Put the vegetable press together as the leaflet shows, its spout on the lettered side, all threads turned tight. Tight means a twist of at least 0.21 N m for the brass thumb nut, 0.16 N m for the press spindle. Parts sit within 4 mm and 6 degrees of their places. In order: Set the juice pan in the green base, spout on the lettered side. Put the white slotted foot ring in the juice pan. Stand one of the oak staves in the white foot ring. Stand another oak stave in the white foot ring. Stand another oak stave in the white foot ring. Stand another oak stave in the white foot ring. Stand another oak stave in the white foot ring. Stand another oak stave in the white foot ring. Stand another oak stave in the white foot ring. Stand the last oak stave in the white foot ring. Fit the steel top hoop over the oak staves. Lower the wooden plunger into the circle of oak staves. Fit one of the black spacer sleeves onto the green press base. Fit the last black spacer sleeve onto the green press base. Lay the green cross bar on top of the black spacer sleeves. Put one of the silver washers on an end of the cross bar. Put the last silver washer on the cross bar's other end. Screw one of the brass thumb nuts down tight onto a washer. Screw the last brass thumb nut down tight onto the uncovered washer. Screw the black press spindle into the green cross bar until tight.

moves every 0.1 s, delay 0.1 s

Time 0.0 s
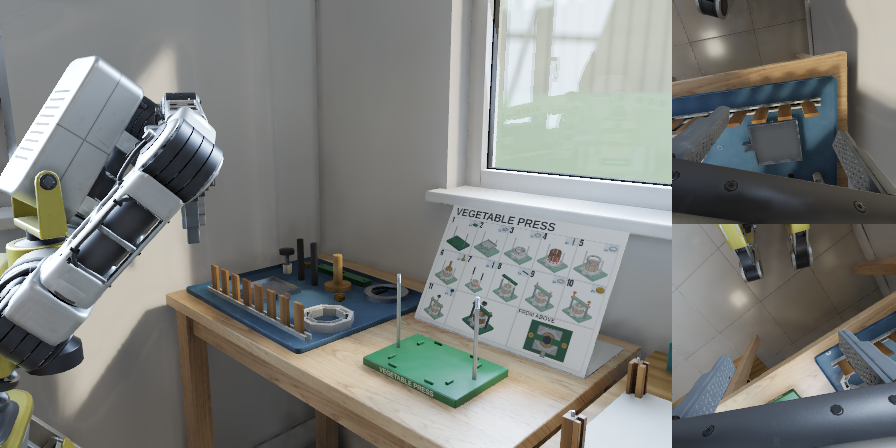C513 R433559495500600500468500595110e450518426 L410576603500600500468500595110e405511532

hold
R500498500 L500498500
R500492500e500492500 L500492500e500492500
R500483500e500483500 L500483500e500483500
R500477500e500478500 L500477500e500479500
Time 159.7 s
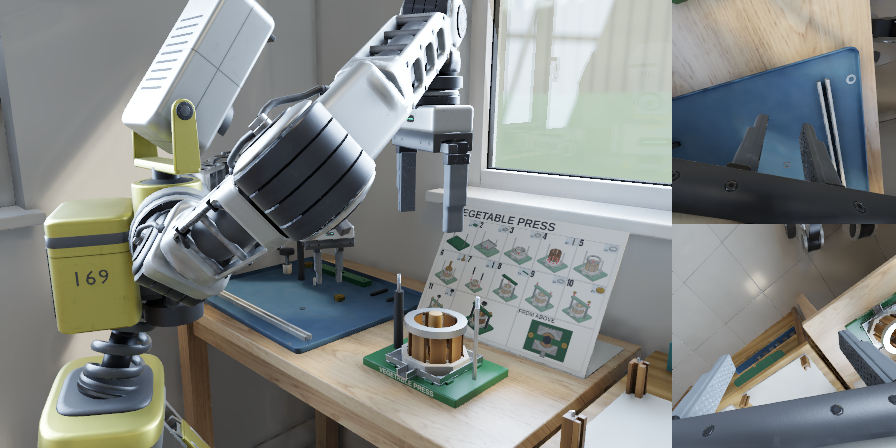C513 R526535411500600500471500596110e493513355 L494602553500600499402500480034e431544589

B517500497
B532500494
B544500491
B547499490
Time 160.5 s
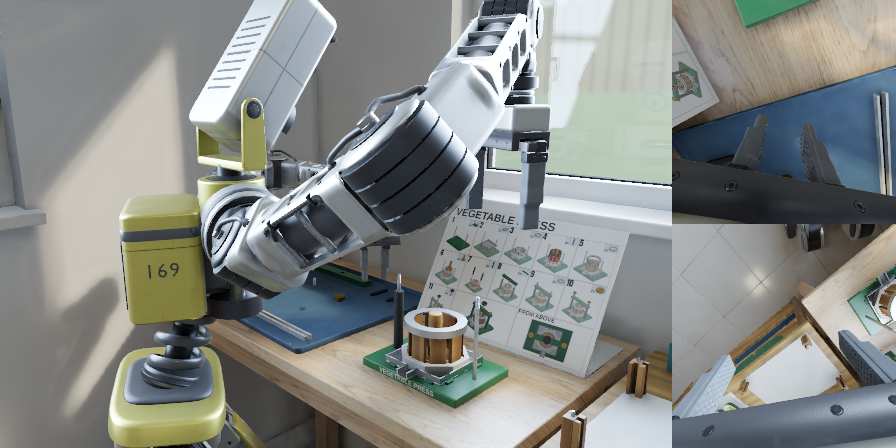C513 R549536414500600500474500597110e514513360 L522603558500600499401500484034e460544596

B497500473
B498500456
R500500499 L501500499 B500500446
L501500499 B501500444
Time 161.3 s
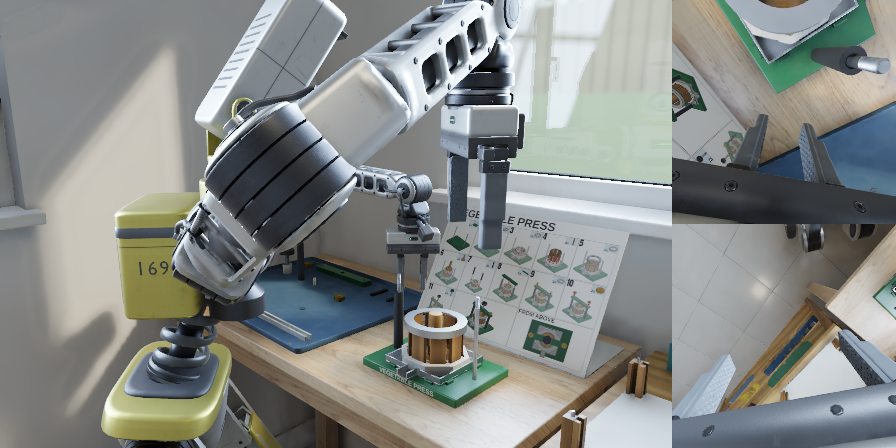C513 R534535393500600500496500600110e488513348 L540602539500600500400500506034e489544590

hold
hold
hold
L495495509500499500500
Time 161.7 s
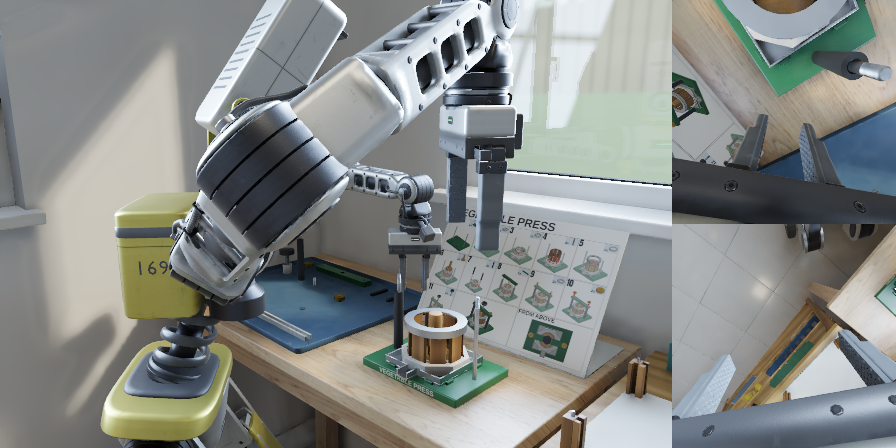C513 R534535393500600500497500600110e488513348 L540602539500600499400500506034e489544590

L489489519500498500500
L483488529500497500500
L478490536500497500500
L475491541500496500500
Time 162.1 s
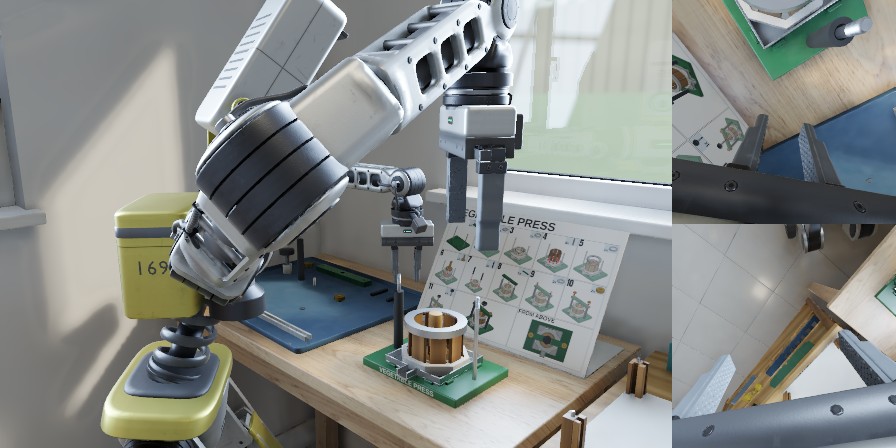C513 R534535393500600500497500600110e488513348 L536599546500600499400500504034e480544593

L474492544500495500500
L473493545500495501500
L473494545500496501500
L473494546501496500500
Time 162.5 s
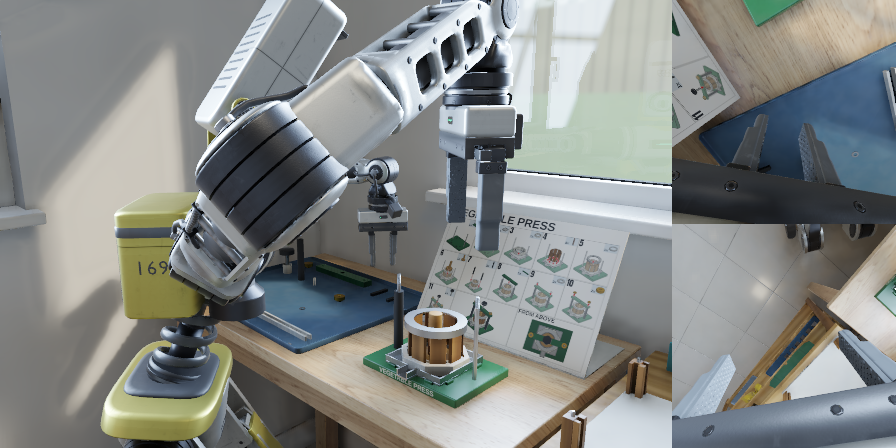C513 R534535393500600500497500600110e488513348 L524595565500600499400500497034e458546596

L473495546501495500500e460507494
L473495545501495501500e466509493
L474495545500496501500
L474496546500496500500
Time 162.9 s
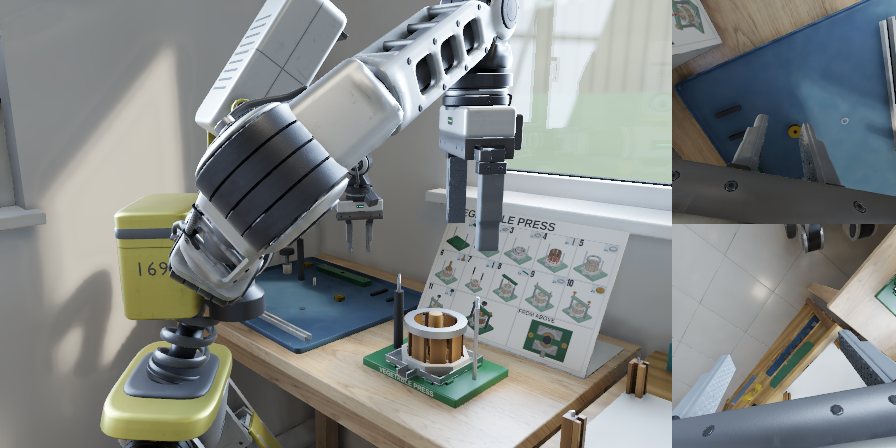C513 R534535393500600500497500600110e488513348 L511593585500600499401500490034e440549593

L473497546501495500500
L473497545501495500500
L473497545500495500500
L473497545500495500500
